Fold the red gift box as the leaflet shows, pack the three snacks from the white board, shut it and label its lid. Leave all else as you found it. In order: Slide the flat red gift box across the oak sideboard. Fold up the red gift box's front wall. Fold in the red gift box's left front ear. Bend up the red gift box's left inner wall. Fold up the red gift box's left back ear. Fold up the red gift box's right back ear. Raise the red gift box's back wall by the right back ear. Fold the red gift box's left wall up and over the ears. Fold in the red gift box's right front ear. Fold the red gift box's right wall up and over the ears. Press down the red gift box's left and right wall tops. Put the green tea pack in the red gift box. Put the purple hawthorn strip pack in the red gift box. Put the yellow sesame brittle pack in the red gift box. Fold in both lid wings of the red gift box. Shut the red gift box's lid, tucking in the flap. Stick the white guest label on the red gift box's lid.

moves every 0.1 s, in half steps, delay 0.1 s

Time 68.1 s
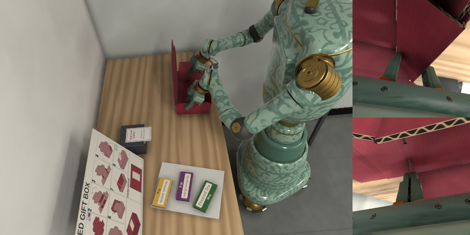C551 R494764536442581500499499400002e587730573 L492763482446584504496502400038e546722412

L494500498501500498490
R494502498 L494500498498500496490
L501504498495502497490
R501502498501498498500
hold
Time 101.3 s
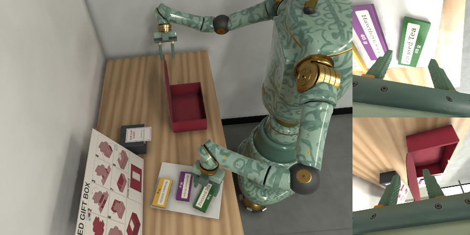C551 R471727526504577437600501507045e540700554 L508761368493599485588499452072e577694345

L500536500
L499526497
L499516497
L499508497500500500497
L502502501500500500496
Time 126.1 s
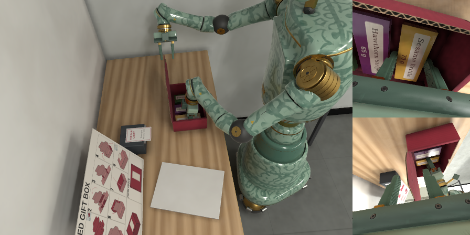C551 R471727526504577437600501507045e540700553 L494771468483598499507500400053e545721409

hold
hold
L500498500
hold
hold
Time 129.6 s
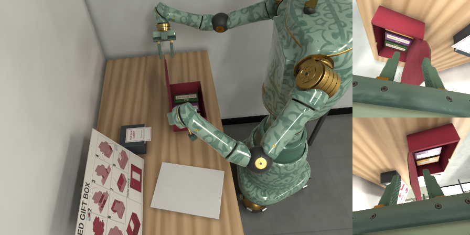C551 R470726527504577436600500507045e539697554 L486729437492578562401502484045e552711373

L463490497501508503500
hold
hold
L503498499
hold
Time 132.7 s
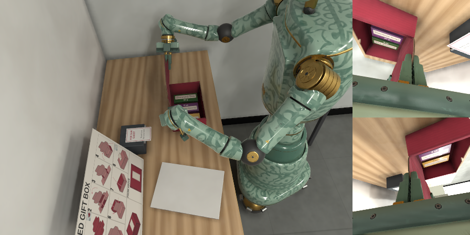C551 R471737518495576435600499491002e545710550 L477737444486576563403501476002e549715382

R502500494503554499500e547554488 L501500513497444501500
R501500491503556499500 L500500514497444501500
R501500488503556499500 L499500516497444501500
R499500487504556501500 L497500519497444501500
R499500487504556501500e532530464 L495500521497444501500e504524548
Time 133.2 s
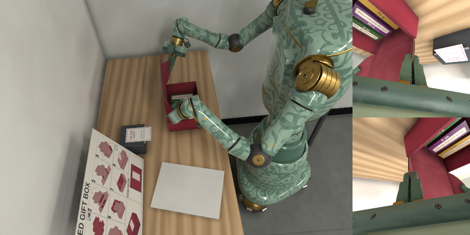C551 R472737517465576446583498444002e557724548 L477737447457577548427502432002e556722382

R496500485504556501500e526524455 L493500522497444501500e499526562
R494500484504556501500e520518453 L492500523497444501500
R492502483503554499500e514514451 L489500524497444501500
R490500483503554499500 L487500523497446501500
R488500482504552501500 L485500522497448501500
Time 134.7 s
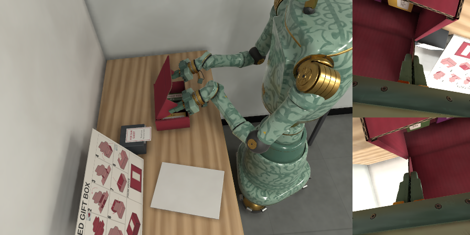C551 R470744511407536497501495400002e585740539 L474745459408537489513504401002e561732404

R513522499500502532500 L513522502497500534500
R508512498502502518500 L507512500498500521500
R504504498503500507500 L504504501
hold
hold
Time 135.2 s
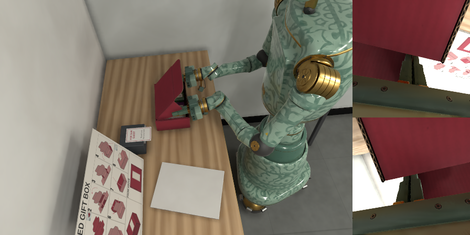C551 R472748511401517497502495400002e595742537 L476748459402518489512506401002e565734401

L500498500497498501520
hold
L500498500
hold
L504498501
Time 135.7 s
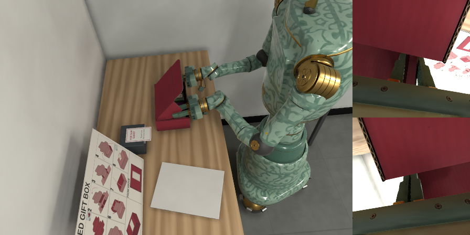C551 R472748511402517497502495400002e595742537 L476748459402517488513505401022e565734402

L527494503
L552492506
L565488507
L562486501497504501503e531510480
L543476464484520492500e510484417
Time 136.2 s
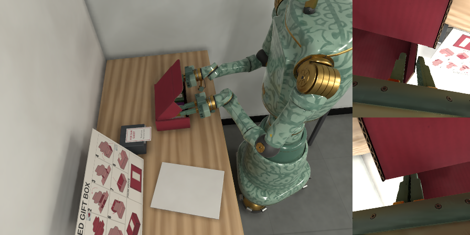C551 R472748511402517497502495400002e595742537 L487746460402518488513504401022e571736401

L521464425468536483504e488448360
L502450422458546479500e469418349
L487444443457548478504e455402373
L474436470455548477500e441392405
L466434487455550477503e434388429
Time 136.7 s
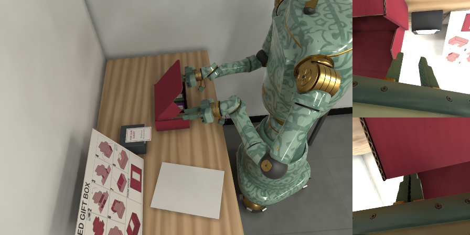C551 R472748511402517497502495400002e595742537 L489736446407533514476475406032e567722372

L464432493457550478500e435386449
L466432494457550478509
L464430500455548477500
L465432505456548475513
L465430513458548477500
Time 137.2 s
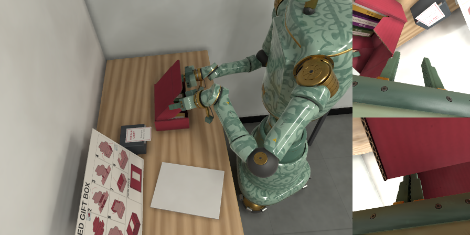C551 R472748511402517497502496400002e595742537 L480718445427560533434452442056e551694360

L465428520458550477511
L466430540460548478500
L472442563466540479500
L486468589479524488500
L498494610491510496500
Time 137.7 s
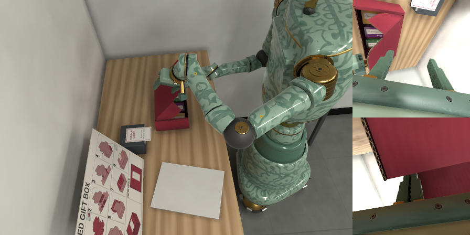C551 R472748511402517497502496400002e595742537 L472703452453582533412454488068e533673373

L504512619498502499500
L508516621
L510520618
L512522614
L517520593
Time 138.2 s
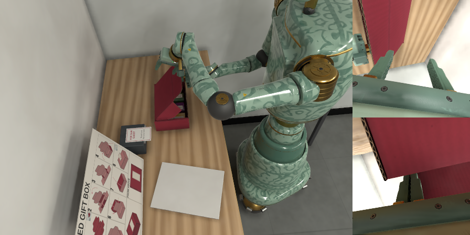C551 R472748511402517497502496400002e595742537 L473705486457585531410456494068e523671399

L520520567
L525524546
L530530535501500498500
L536538522502500494500
L537546510502500489500
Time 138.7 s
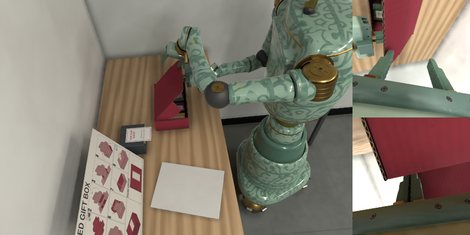C551 R472748511401517497502495400002e595742537 L479711500457585531410457494067e522673413

L528556505503500485500
L518562502502500482500
L504566501501500481500
L497562501501500484500
L496542499502500489500
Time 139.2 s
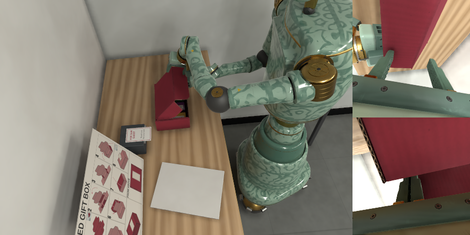C551 R472748512401516497502495400002e595742536 L482725501468589532405469493067e523680414

hold
L506490499500500500500
L511474498499500504500
L508478498
hold
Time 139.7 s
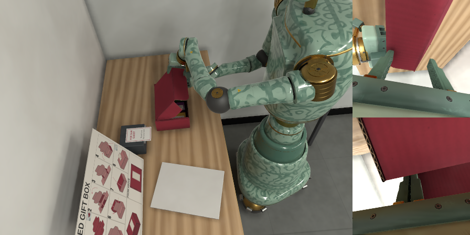C551 R472748511401517497502495400002e595742537 L483725501470590532405470493067e523681414

hold
R498498499501502498518
hold
hold
R502502501502500501500
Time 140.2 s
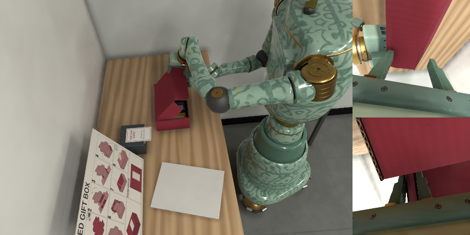C551 R472748511402518498502495400020e594742537 L483725501470590532405470493067e523681414

R506500502
R533494501500500500500
R563488499
R580486499
R575486507498498499494e566498527
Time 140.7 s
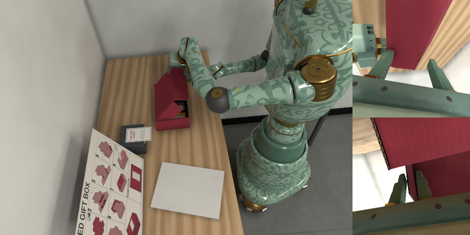C551 R481746512402517498502496400020e601743537 L483725501470590533405471493067e523681414

R545492547490494486500e527488586
R514498584482490469489e481474639
R478504572482488452500e428464635 L506510502499500502500
R455506538488488439492e384458593 L512518501498502506500
R445506514494488433500e362456547 L514522500500502507500
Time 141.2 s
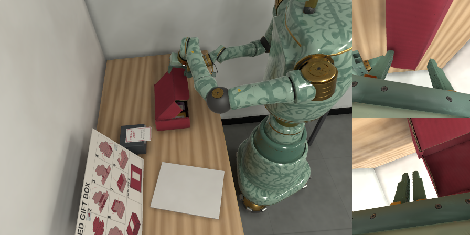C551 R485746524410541488506483402000e603739560 L484726501469590532405470493067e523681414

R445506506497490433500e357452515 L516524498500500507500
R445508496503490432500 L516524498499500509500
R441512484510490432500 L514526500499500509500
R443512474516490436500 L513524499500500507500
R445512470520492441500 L510522499499500504500
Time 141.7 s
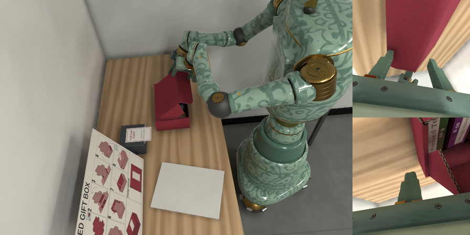C551 R470749523450585483505483402000e565725561 L488732501463587532407463493068e524685412

R461506476516494458500 L510516499499502504500
R483502489511498481500
hold
hold
R502500501499500502500 L500500500
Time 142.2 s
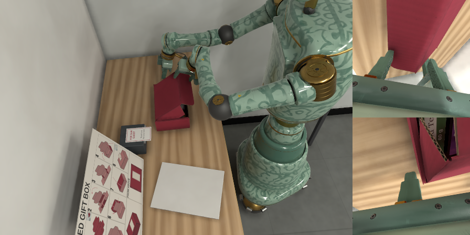C551 R464750518473596491506492401000e546711548 L490735501461586532408461494067e525688412

hold
R499502497
R497510483
R496520473
R496528481
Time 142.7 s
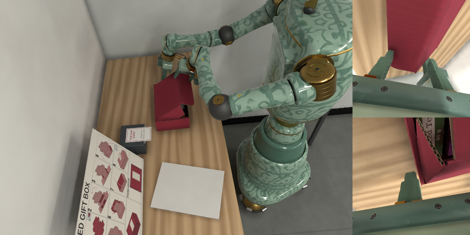C551 R463752516473596490506491401000e546712547 L490735501461586532408461494068e525688412

R498528492 L497502501
R500518500500500500500 L488514497498500506500
R502516501 L480526494499498512494
L473530494498498518500
L472526495497500522495
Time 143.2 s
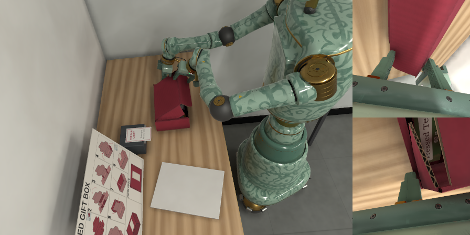C551 R463755514472595490506491401000e545712545 L488738501456584532410456494062e525689412

L472520495498500525500
L472518495498500525500
L479520495497500522500
L489526498498500521500
L500530500499500516500
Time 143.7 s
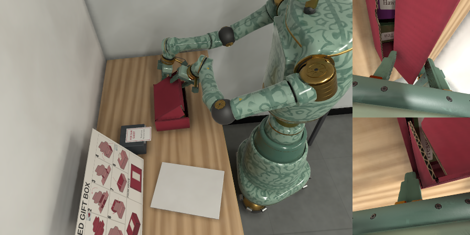C551 R463755514472595490506491401000e545712545 L482743500441574531421439495057e527694412

L506532499499500509500
L504524501499500504497
L498512499499500502496
hold
hold
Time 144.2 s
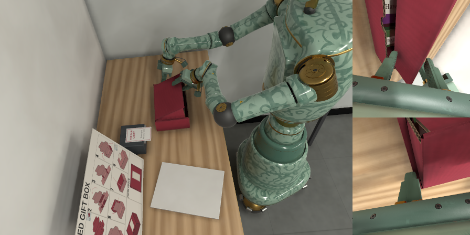C551 R463755514472595490506491401000e545712545 L483748500436570531425434495054e529699412

hold
hold
R497502501500500500500 L497502501500500500500
L497500501500500500503
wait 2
R502504501
L498500499500500500497
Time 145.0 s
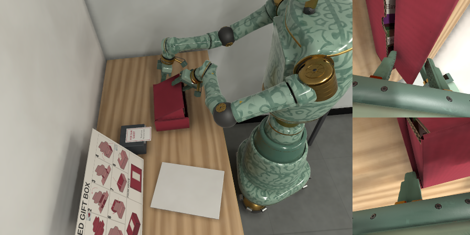C551 R462754514472595489506491401000e545712545 L483748500436570531425434495057e529699412

R504512501501500498500 L494492498499500497496
R506520502502500497500 L488482499499500494509
R506522502 L494496498
L501518498501500503500
L503522499
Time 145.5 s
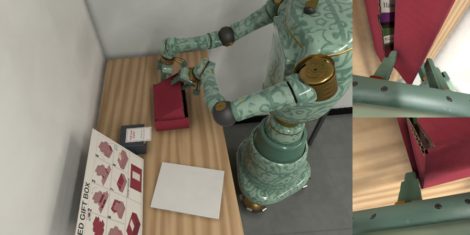C551 R462755514472595490506491401000e545712545 L483746500438572531424436496057e528697412

L500512500
L498504499500498500497
L497504501498498499496
hold
hold
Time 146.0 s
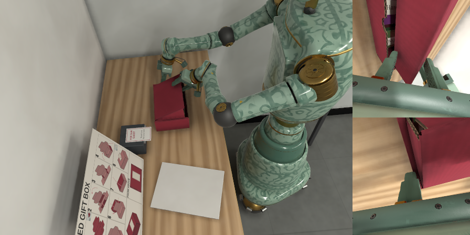C551 R462755514471595490506491401000e545712545 L483748500436571530425434495054e529699412

L511504502502500482500
L521504505503498466503
L523508506503498463500
L517516504501500469509
L517528504502502479500
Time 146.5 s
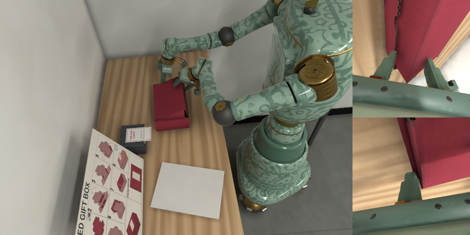C551 R462755514472595490506491401000e545712545 L487749501451582531413451493066e528697413

L516536501501502488500
L513540502501500496500
L509536501499500502500
L504530501
L503524502
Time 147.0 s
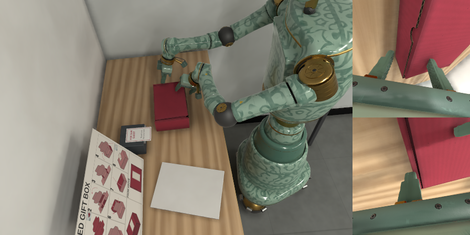C551 R462755514472595490506491401000e545712545 L489757501456584531410456494066e530700413

L502514501
hold
hold
R506492506502484501500 L506468494501500498486e489480488
R502468508503468507500 L508432484500500500476
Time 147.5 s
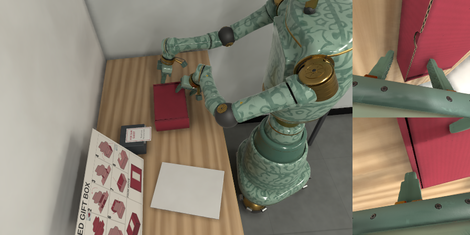C551 R462755514472595489507491401000e545712545 L490759501456584531411456494066e531702414

R496458507505456513500 L500422461497496508500
R496464499505448518500 L489438437493494514500
R498476496504444519500 L477462419490492522500
R497482498504444519500 L468482411489492527500
R497484498505444518500 L466490407489492527500
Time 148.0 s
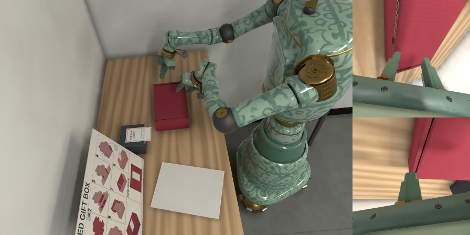C551 R462747515465591479549499413000e547712552 L487745487445580525417445493043e528695403

R496484495505442518500 L464490406488490525496
R497484493504442519500 L466492407488490525500e516494443
R498486496502444518500 L465496409488490528500e519496447
R499486497502444518500 L458502412487490530500
R498484496504444519500 L453510415488490528497
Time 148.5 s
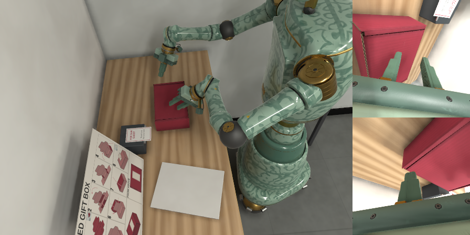C551 R461743514465586464585513449000e548711556 L478743462426566512433426493039e532694387

R499484497504444519500 L449514418488490528500
R499484497504444519500 L448516419488490528500
R501486496504444519500 L449518422488490528500e514508483
R501486496505446518500 L453516427487492527500e511506488
R501490498502466511500 L471510454492494516500
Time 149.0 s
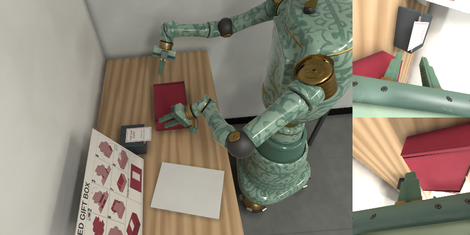C551 R460739513472582450595531497000e546708558 L464747441411545499455411497036e537696379

L491504484498498506500
hold
R502500501500500500500
hold
hold
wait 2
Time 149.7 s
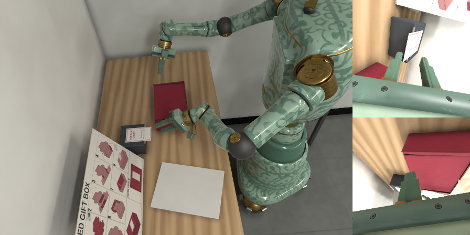C551 R460738513474581448594534507000e545706557 L461748437409541496459409498036e538697378

R501500498
hold
R501500498
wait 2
L488512499499500504497
L477524499499500509500
L468528498499500509500
